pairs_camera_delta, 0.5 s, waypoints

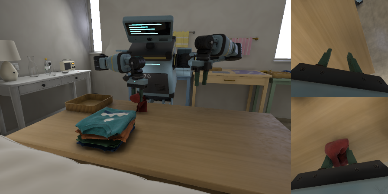R -46 13 951, 0 96 27, -87 -14 48, 35. L 297 -74 887, 0 96 27, 84 -15 52, 50. Base. Camera 354, 0 -96 -27

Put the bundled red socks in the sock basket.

R: position x=+0 y=-1 z=+0 rotation rx=+0.0 ry=-0.1 rz=+0.3 grip=-2
